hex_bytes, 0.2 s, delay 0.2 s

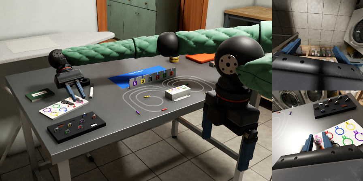R -236 515 997, 50 56 -66, -80 0 -60, 30. L 195 379 488, 0 100 0, 41 0 -91, 110. Camera 546, 0 44 90, 100 0 0

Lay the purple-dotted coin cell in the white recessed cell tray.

9808A38C37FE61A7F8B9B7FE8048038008007FF000
